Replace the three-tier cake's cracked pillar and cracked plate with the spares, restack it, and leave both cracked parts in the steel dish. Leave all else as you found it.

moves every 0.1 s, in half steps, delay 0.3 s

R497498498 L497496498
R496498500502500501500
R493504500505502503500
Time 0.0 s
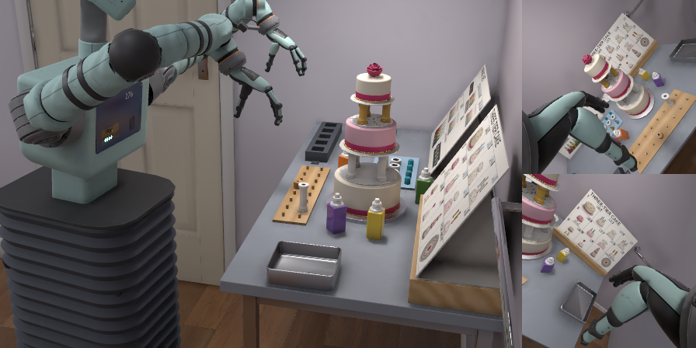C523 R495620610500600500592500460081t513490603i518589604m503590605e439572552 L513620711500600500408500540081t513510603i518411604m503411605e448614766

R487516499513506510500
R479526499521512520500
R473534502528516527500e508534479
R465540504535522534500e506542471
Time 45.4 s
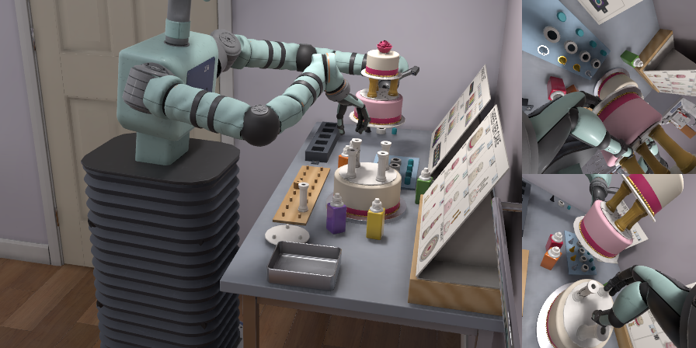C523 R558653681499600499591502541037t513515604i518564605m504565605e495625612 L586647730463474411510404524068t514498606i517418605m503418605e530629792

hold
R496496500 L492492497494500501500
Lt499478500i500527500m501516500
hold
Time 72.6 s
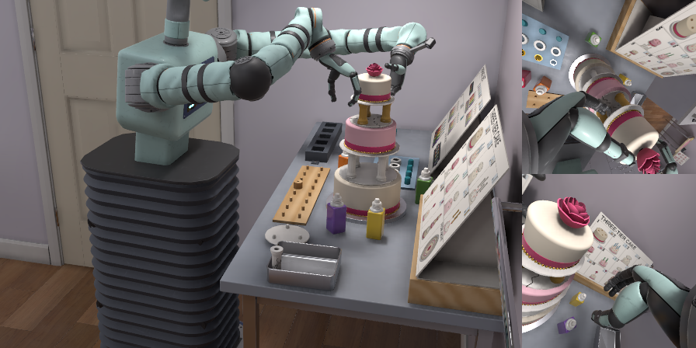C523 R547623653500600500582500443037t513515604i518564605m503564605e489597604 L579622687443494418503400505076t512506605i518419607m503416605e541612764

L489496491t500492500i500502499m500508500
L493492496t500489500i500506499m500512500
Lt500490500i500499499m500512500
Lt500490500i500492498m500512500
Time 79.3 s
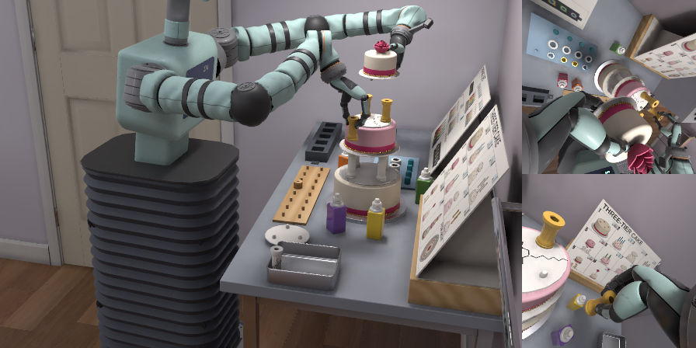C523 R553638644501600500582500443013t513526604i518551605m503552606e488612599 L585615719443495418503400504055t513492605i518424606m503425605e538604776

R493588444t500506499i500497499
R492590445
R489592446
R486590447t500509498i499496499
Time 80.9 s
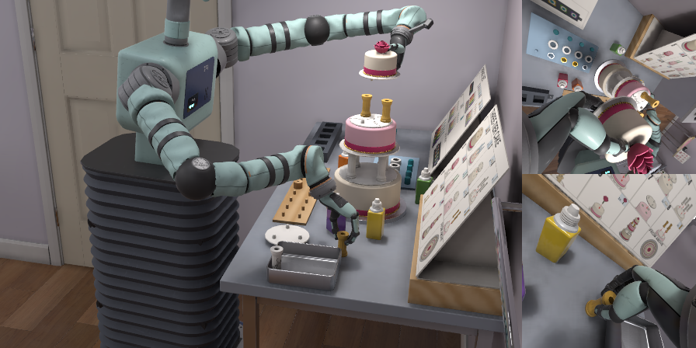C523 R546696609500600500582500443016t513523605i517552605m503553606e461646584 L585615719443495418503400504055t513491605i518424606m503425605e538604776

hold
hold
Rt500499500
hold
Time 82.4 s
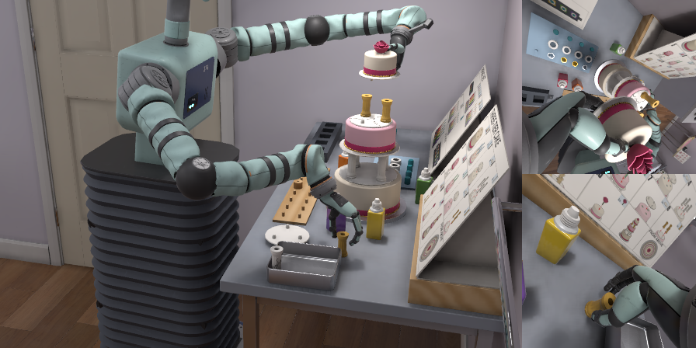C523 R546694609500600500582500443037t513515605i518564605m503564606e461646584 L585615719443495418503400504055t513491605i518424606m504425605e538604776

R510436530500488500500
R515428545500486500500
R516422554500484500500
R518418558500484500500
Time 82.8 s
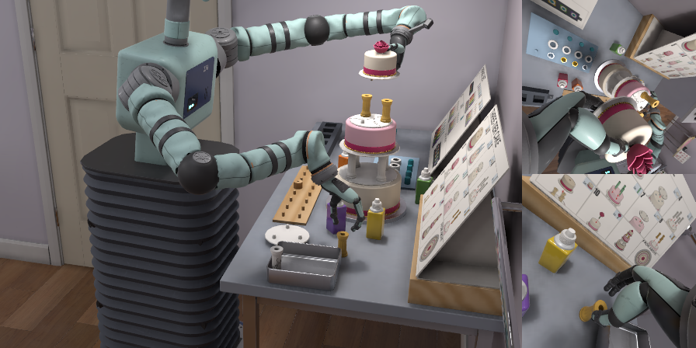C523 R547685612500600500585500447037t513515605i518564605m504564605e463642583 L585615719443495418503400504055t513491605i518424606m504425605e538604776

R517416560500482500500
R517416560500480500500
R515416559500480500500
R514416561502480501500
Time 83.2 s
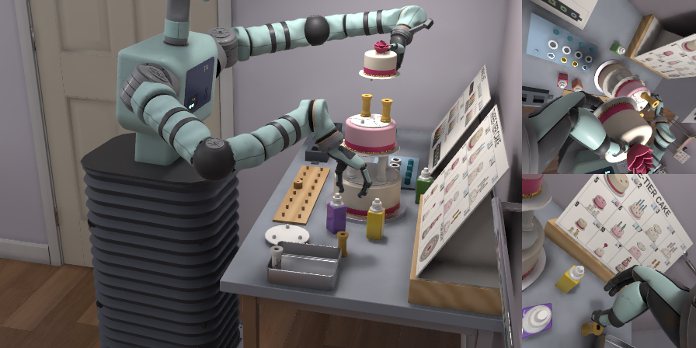C523 R551668624500600500590500457037t513515605i518564605m504564605e471636586 L585615719443495418503400504055t513491605i518424606m504425605e538604776

R513418562502478501500
R513418562500476500500
R512420564501474498500
R511422566501472498500
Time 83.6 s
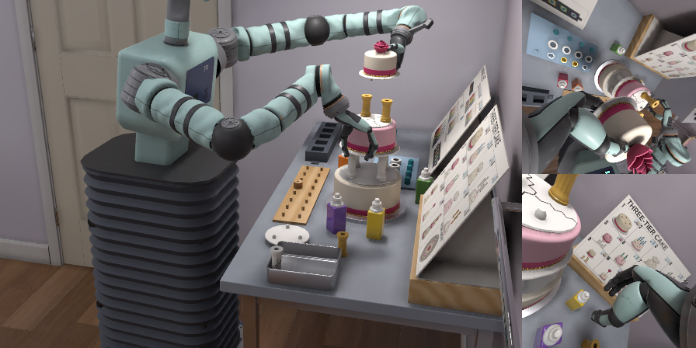C523 R555650637500600500596500472037t513515605i518564605m504564605e480626591 L585615719443495418503400504055t513491605i518424606m504425605e538604776

R512424568500470500500
R509432572500468500500
R510440575501466498500
R512452576501466498500
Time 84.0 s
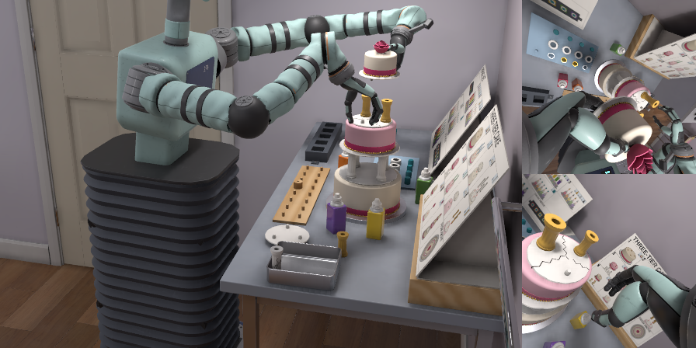C523 R559633652500600499600500493037t513515605i518564605m504564605e488617599 L585615719443495418503400504055t513491605i518424606m504425605e538604776

R513466577501466498500
R514482575501468498500
R515500571501470498500
R512508557501474498500
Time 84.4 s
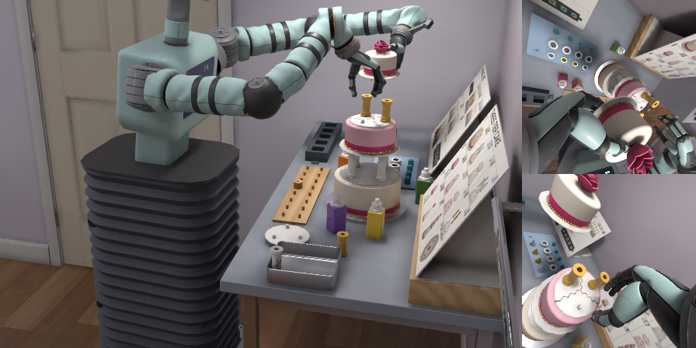C523 R562622669500600499598501518037t513515605i518564605m504564605e495610611 L585615719443495418503400504055t513491605i518424606m504425605e538604776

R508510536501480498500
R502508515501488498500
hold
hold
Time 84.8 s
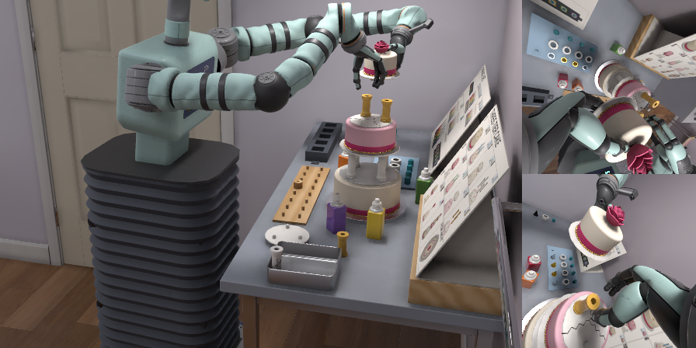C523 R566622683500600499592501539037t513515605i518564605m504564605e500610623 L585615720443495418503400504055t513491605i518424606m504425605e538604776

R497496498
hold
hold
R496506500
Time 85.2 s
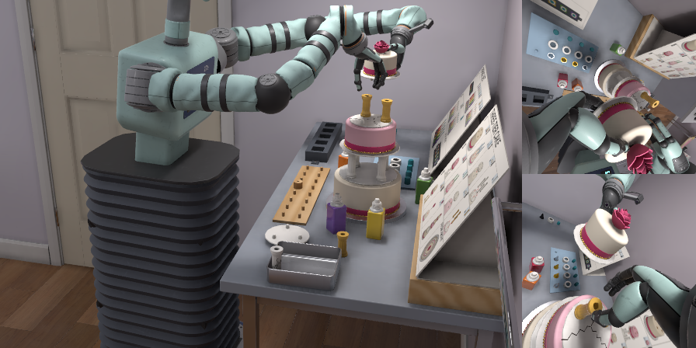C523 R567623684500600500591500542037t513515605i518564605m504564605e501611625 L585615719443495418503400504055t513491605i518424606m504425605e538604776

R495516497
R495528497
R494536499t500503500i500497500m500498500
R494530499t500509500i500491500m500492500
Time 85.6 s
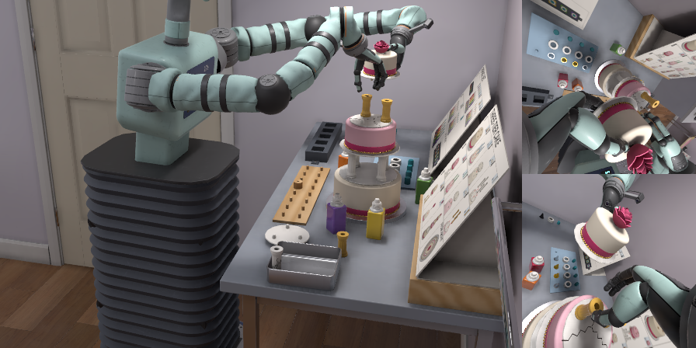C523 R567625684500600500591500542037t513515605i518564605m504564605e501611625 L585615720443495418503400504055t513491605i518424606m504425605e538604776

R495518497t500512500i500488500m500489500
R496508500t500512500i500487500m500489500
R496500500t500507500i500494500m500490500
Rt500499500i500495500m500495500
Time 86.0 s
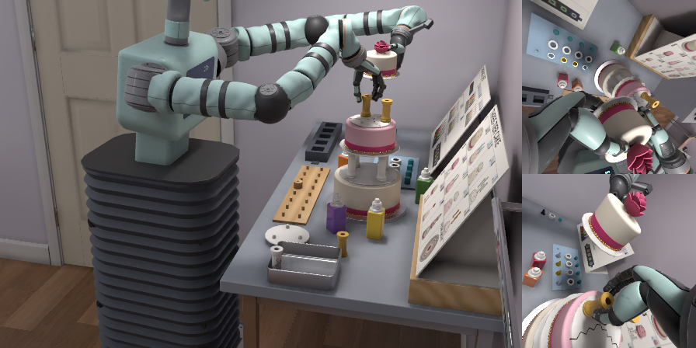C523 R567632684500600500591500542028t513519605i518559606m504560605e500616623 L585615719443495418503400504055t513491605i518424606m504425605e538604776

Rt500504499i500497499m500501500
Rt501509497i500495498m500501499
Ri500497498
Rt501510497i500495498m500497499
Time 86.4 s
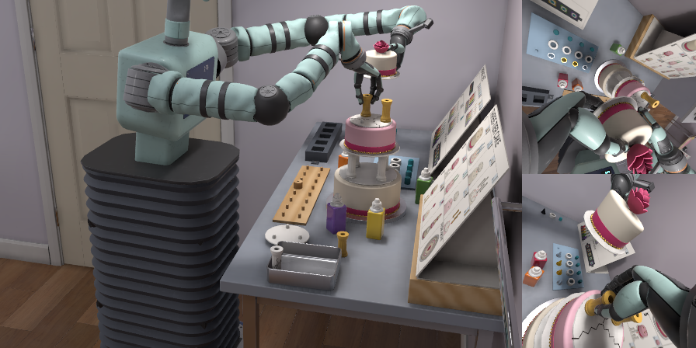C523 R566633684500600500591500542015t513523605i518551606m504552606e500617623 L585615720443495418503400504055t513491605i518424606m504425605e538604776

Rm500496499
Ri499493498
hold
hold
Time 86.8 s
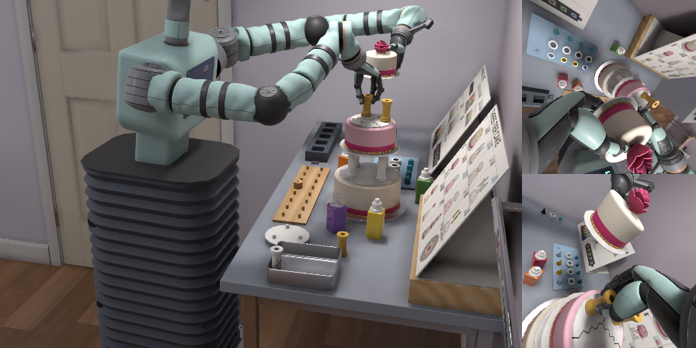C523 R566633684500600500591500542014t513526604i518552605m504554605e500617623 L585615719443495418503400504055t513491605i518424606m504425605e538604776

R495496497
hold
hold
hold
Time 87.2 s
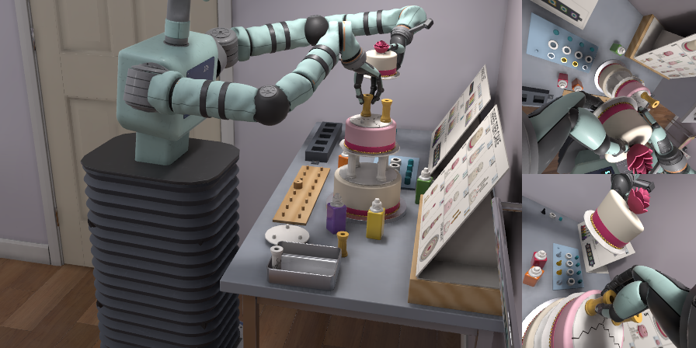C523 R566633684500600500591500542013t513526604i517551605m504553605e500617623 L585615719443495418503400504055t513491605i518424606m504425605e538604776

R496484500
R495472497
R491466492500502500500
R482464484500506500500
R465466462500510500500e490492468
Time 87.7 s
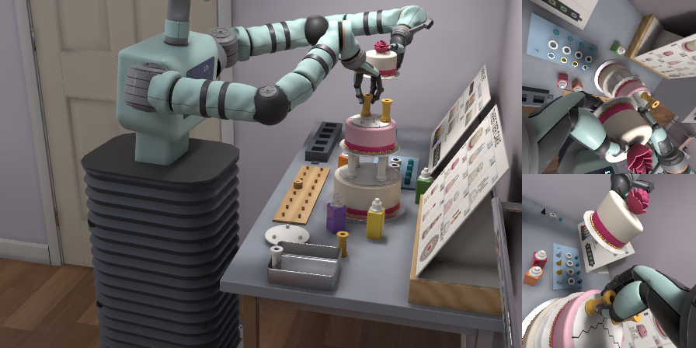C523 R566632684500600500591500542013t513526604i517551605m504553605e500617623 L585615719443495418503400504055t513491605i518424606m504425605e538604776

R451472439500512500500
R443486422502516501500t500509498m500496499
R442500412502520501500t500510497i500493498m500496498
R448518409499520502500t500511497m500495498
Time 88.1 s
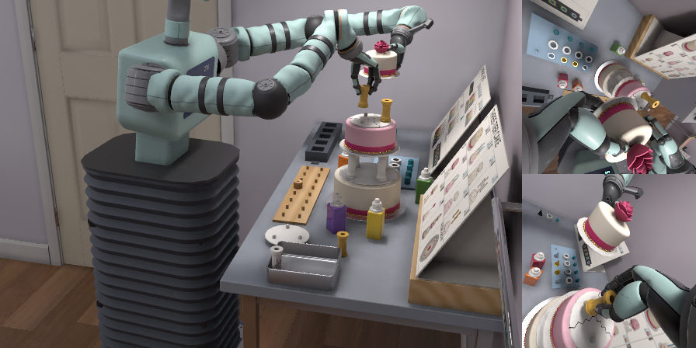C523 R563625680500600499592500538013t513526604i517551605m504553605e499613619 L585615720443495418503400505055t513491605i518424606m504425605e538604776

R459534411499522502500
R469548414501522503500e452538442
R478560418501520503500
R484570424499518502500
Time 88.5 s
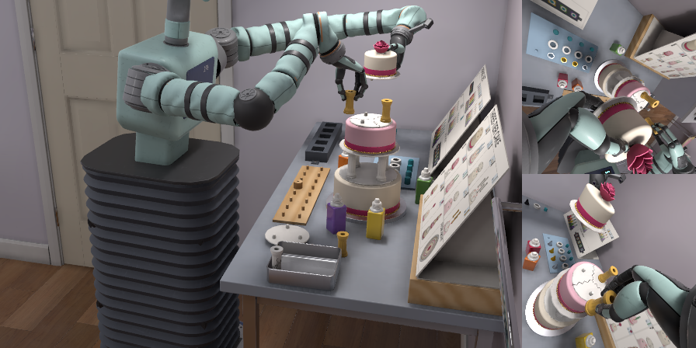C523 R551625662501600500597499525013t512526604i518550605m503552605e490614601 L585615719443495418503400504055t513491605i518424606m504425605e538604776

R490578430499518502500t501510498i499494499
R491582438499516502500t501508498i500496499m500497499
R494586445500514500500
R496590450500512500500e461564490
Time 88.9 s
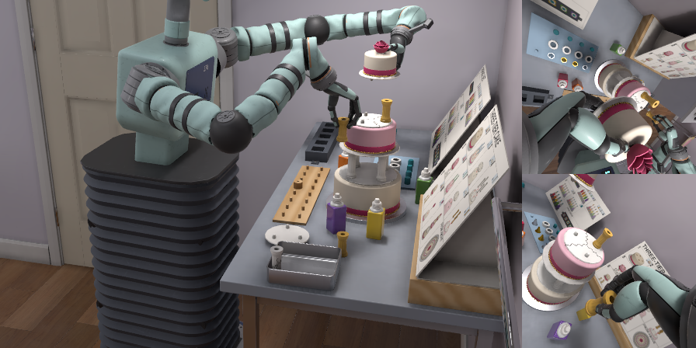C523 R546639644500600500599499510013t512526604i518550605m503552605e478623589 L585615719443495418503400504055t513491605i518424606m504425605e538604776

R496592457498510499500e464564497
R496594465498508499500e466560502
R496596472500506500500t501510497i499494498m501496498
R497598479500506500500t501509497i499495498
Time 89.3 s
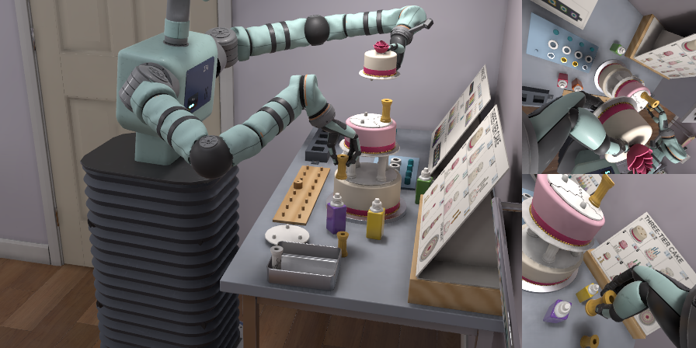C523 R546658632500600500600500499013t512526605i518550606m503553605e468636584 L585615719443495418503400504055t513491605i518424606m504425605e538604776

R497592486498506499500t501510497i499494498
R497574493t502511497m500495498
R497552498t501509498i500495499m500496499
R497536501500502500500t500503500i500498500m500499500
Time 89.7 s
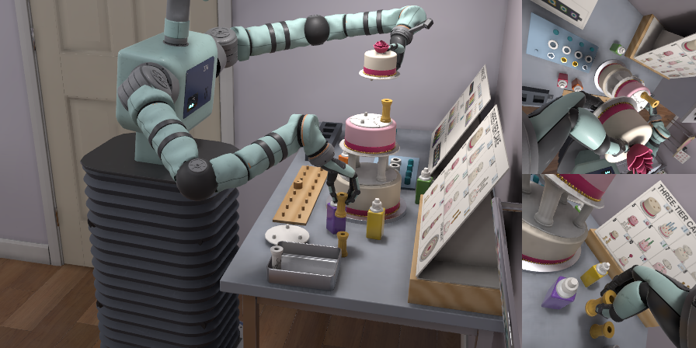C523 R545680625500600500600500494013t512526604i518550605m504553605e461648585 L585615719443495418503400504055t513491605i518424606m504425605e538604776

R497522501t500499500i500501500m500501500
Rt500499500m500501500
R498500499t500498499i500502499m500502499
Rt500498500i500503500m500503500
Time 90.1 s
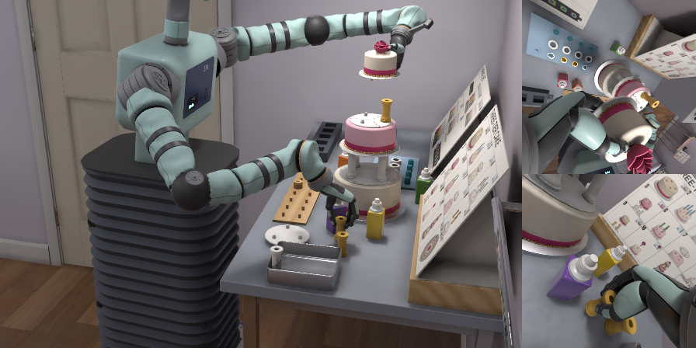C523 R545694624500600500600500492014t512526605i518551606m504553605e458654587 L585615719443495418503400504055t513491605i518424606m504425605e538604776

R497496501t500494500i500508500m500506500
Rt500491500i500512500m500510500
Rm500507500 Lt502473495
hold
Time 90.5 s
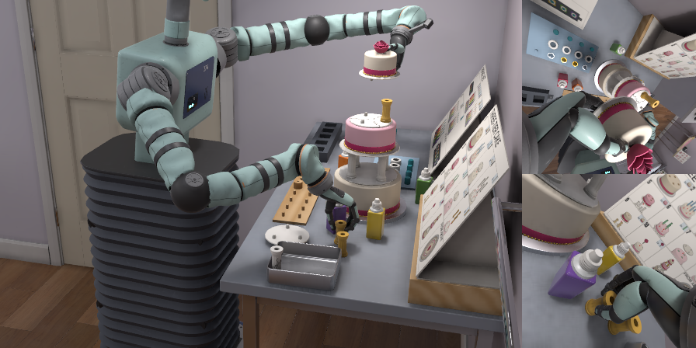C523 R545696624499600500600500491018t512523604i518552605m504555605e458655588 L585615719443495418503400504055t513491605i518424606m504425605e538604776

hold
Rm500501500
hold
hold
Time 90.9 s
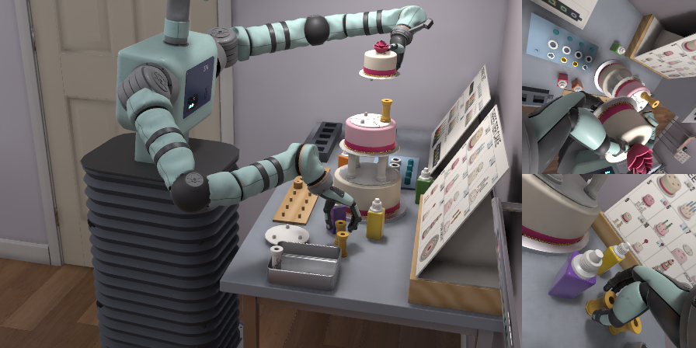C523 R545696624500600500600500491036t512515604i518564605m504563605e458655588 L585615719443495418503400504055t513491605i518424606m504425605e538604776

R500496500
hold
hold
hold
R497484501
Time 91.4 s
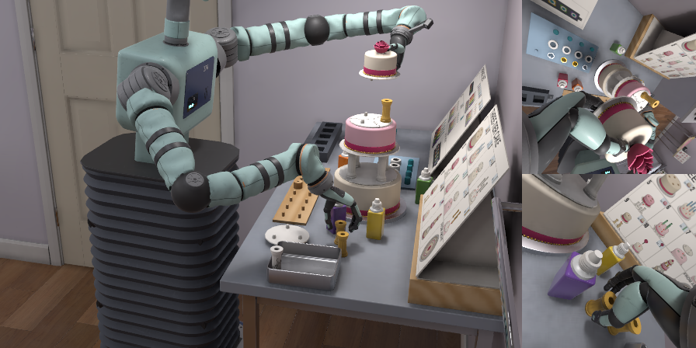C523 R546695624500600500600500491037t512514604i518564605m503564605e458655588 L585615719443495418503400504055t513491605i518424606m504425605e538604776

R497470501
R499464502
R501462506
R509448515
R518434523
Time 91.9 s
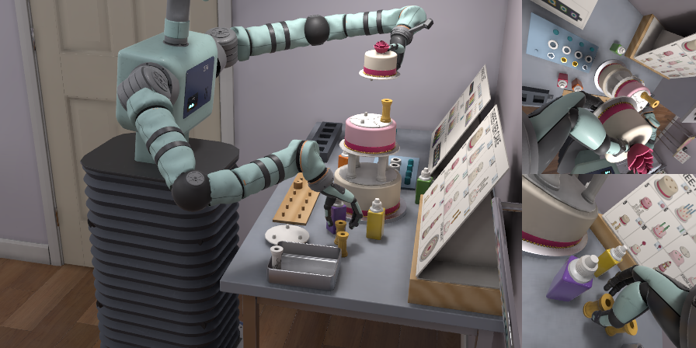C523 R546693624500600500600500491037t512514604i518564605m503564605e459654587 L585615719443495418503400504055t513491605i518424606m504425605e538604776

R526418530
R532406536
R534402540
R533402537 Lt500473495i499517500
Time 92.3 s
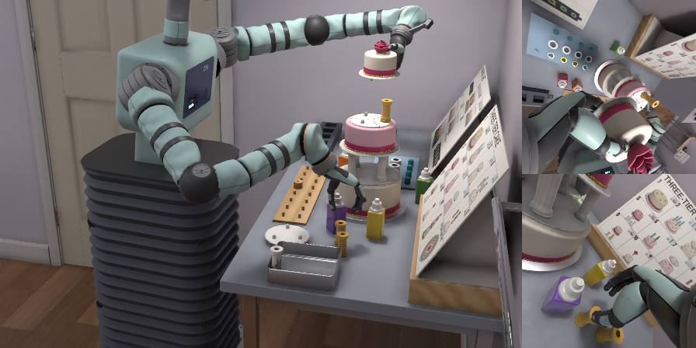C523 R548682627500600500600500491037t512514604i518564605m503564605e464649588 L585615719443495418503400504055t513491605i518424606m504425605e538604776

R533402537
R536402537
R537404539
R537404542
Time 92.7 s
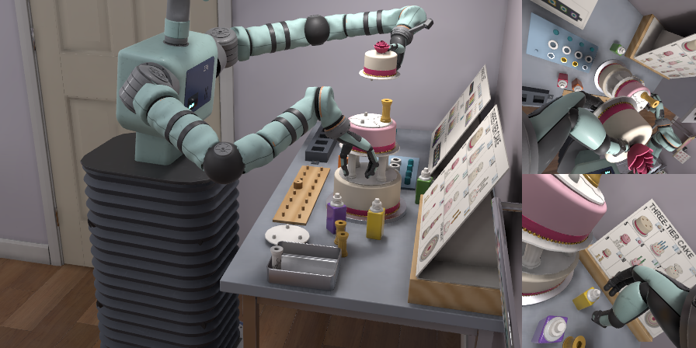C523 R556661635499600500600501491037t512514604i518564605m503564605e477638592 L585615719443495418503400504055t513492605i518424606m504425605e538604776

R539408548
R539414555
R538424564
R536436574
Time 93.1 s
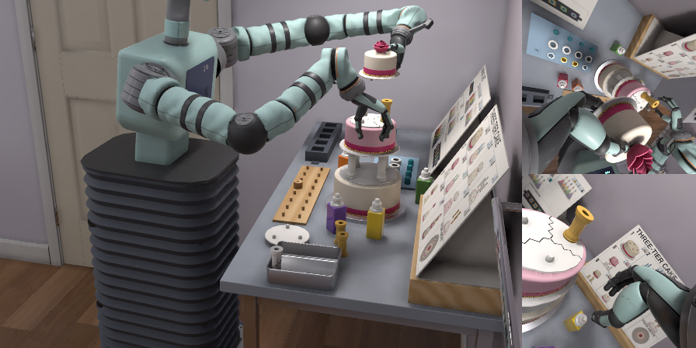C523 R565641644499600500600501491037t512514604i518564605m503564605e489624601 L585615719443495418503400504055t513492605i518425607m503425605e538604776

R529460582
R520484581
R510498560
R502504534
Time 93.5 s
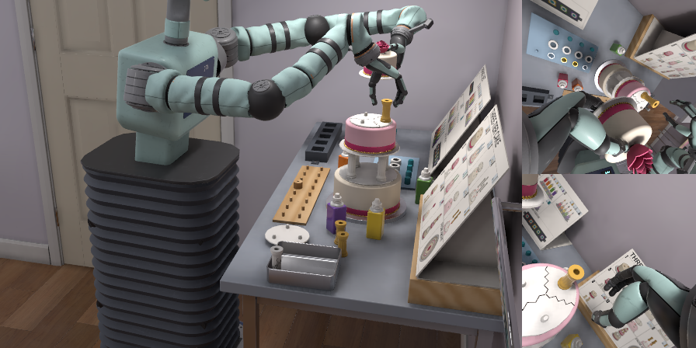C523 R575624659498600500600502492037t512514604i518564605m503564605e498610618 L585615719443495418503400504055t513492605i518425607m503425605e538604776

R498502515
hold
hold
R495498497501500498500
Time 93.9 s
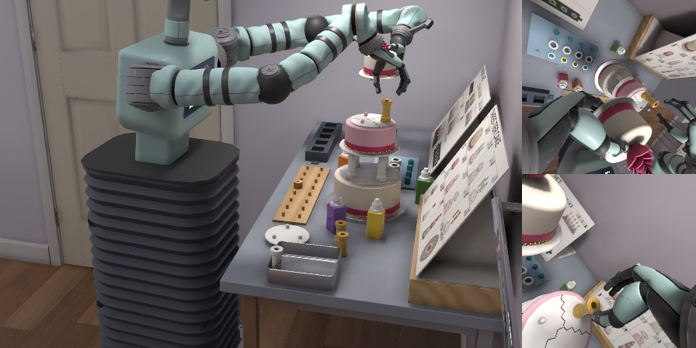C523 R578623672499600499600501491037t512514604i518564605m503564605e502607630 L585615720443495418503400504055t513492605i518425607m503425605e538604776

hold
hold
hold
hold
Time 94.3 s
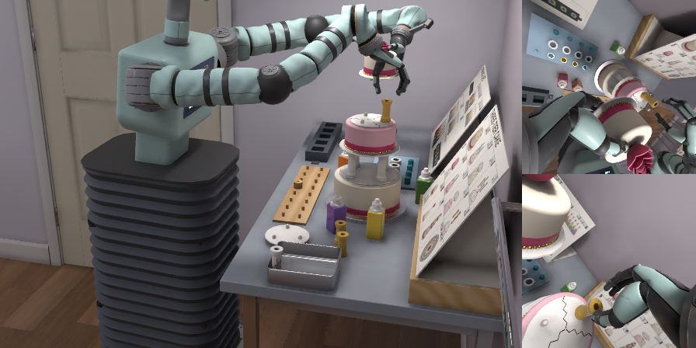C523 R578623673500600500600500492037t512514604i518564605m503564605e502607630 L585615719443495418503400504055t513492605i518425607m503425605e538604776

hold
R495496497
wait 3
R494506499
R494516499
R494528499
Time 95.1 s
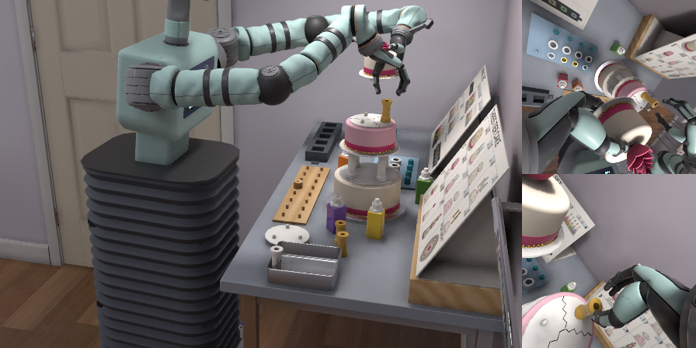C523 R578623673500600500600500492037t512514604i518564605m503564605e502607630 L585615719443495418503400504055t513492605i518425607m503425605e538604776

R493536500t501503500i500497500m500497500
R494530499t501509500i500492500m500492500
R494520499t500512500i500488500m500488500
R494508499t500511500i500488500m500488500
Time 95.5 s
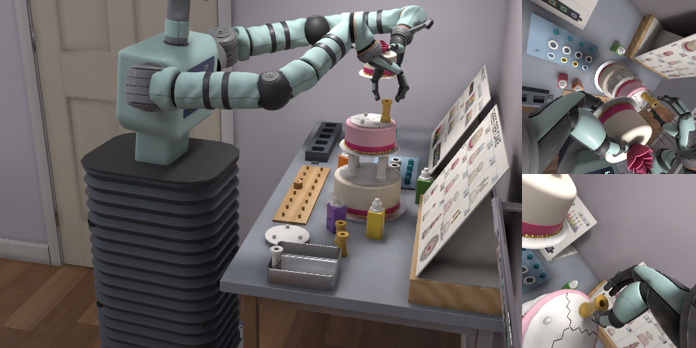C523 R578629673500600500600500491037t512514604i518564605m503564605e502610628 L585615719443495418503400504055t513492605i518425607m503425605e538604776

Rt500506500i500494500m500495500
Rt500503499i499497499m500499499
Rt501507497i499497498m500499498
Rt501509497i499495498m500498499
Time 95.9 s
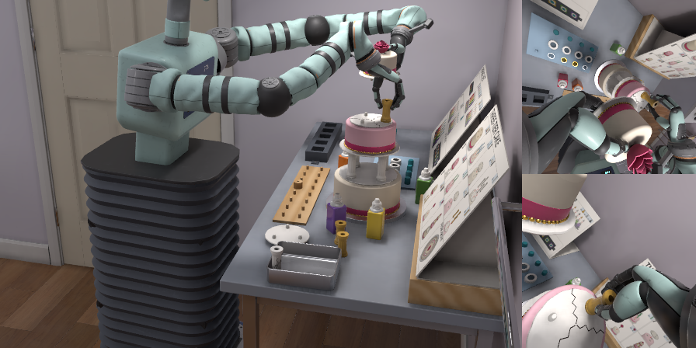C523 R578633673500600500600500491016t513525605i518553606m503553606e501614627 L585615719443495418503400504055t513492605i518425607m503425605e538604776

Rt500506498i500497499
Rt500505499i500496499
hold
R496494500
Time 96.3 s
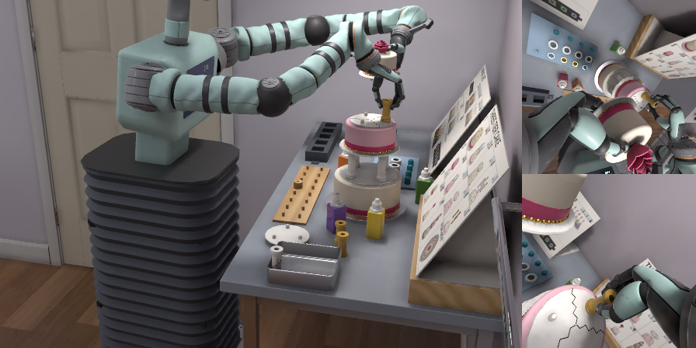C523 R578633673500600500600500491014t513526604i517553605m503553605e501614627 L585615719443495418503400504055t513492605i518425607m503425605e538604776

R496484500
R495472497
R490468494
R482470487
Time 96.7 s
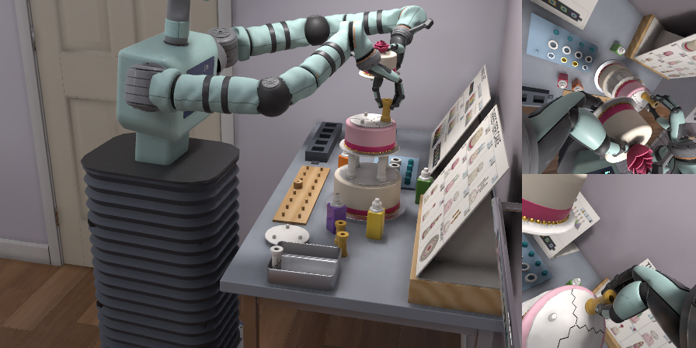C523 R578632673500600500600500491014t513526604i518552605m503553605e501614627 L585615719443495418503400504055t513492605i518425607m503425605e538604776

R464472471
R444472451
R424480441t500506498m500497499
R409492441t500507498i500495499
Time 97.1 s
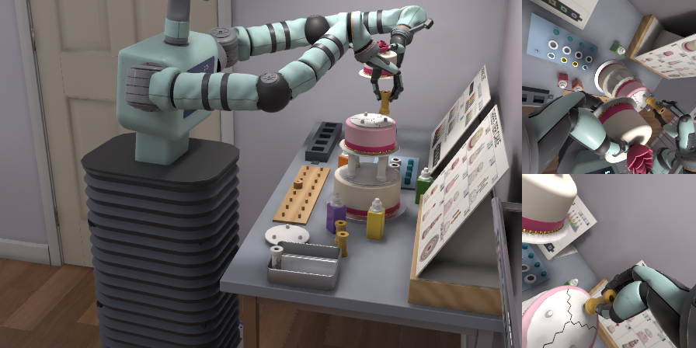C523 R575626671500600500600500492014t513526604i518552605m503553605e501611626 L585615720443495418503400504055t513492605i518425607m503425605e538604776

R406516453t500508498
R411540466
R423566480t500509498m500496499e463546449
R435584490i499494498e468560464
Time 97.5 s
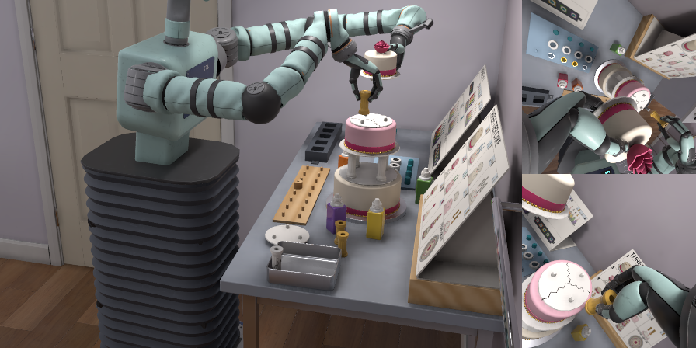C523 R559624659501600500600499492014t513526604i518552605m503553605e495612609 L585615719443495418503400504055t513492605i518425607m503425605e538604776

R448596496e473568476
R462602497e473574483
R471604498t500507498i500495499m501497499e472578492
R476604497t500506499i500497499e469582497
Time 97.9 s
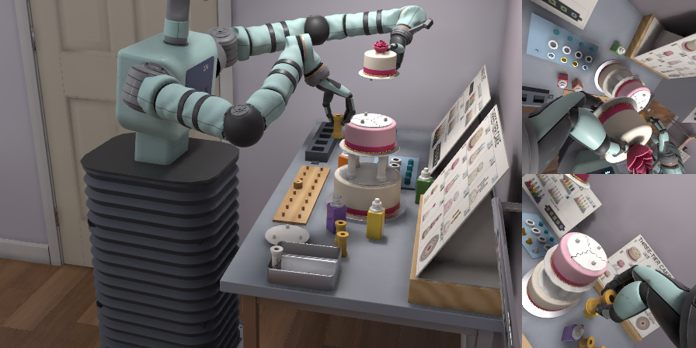C523 R543640656501600500600499492013t512526604i518552605m503553605e486621597 L585615719443495418503400504055t513492605i518425607m503425605e538604776

R482606498
R487606499
R489604498t500507498i500496499
R492598497t500508498
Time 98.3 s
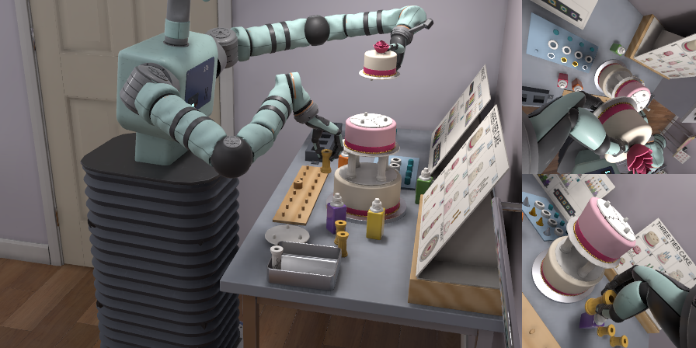C523 R538664655500600500600500491014t512526604i518552605m504553605e479638594 L585615719443495418503400504055t513492605i518425607m503425605e538604776

R494580499t500509497i500495498
R496560500t500507498i500496499
R496540500t500502500i500499500m500499500
R497524498t500499500i500501500m500501500
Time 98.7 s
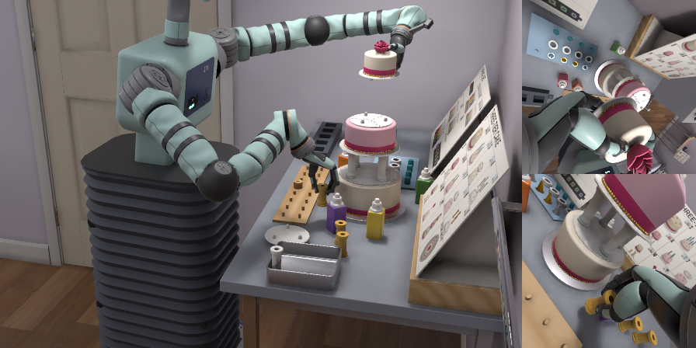C523 R536687655500600500600500491014t512526604i518552605m504553605e472652595 L585615719443495418503400504055t513492605i518425607m503425605e538604776

R498510499t500498500i500502500
Rt500498500i500502500m500502500
Rt500498500i500503500m500503500
Rt500495500i500506500m500506500
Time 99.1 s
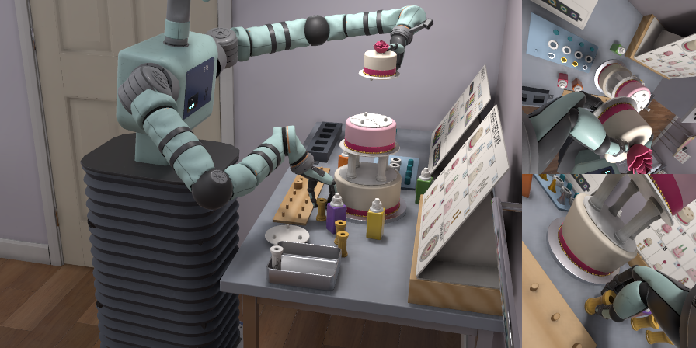C523 R536696655500600500600500491016t512525605i518553605m504554606e468658597 L585615719443495418503400504055t513492605i518425607m503425605e538604776

Rt500491500i500509500m500509500
hold
Rt501495500i499505500
hold
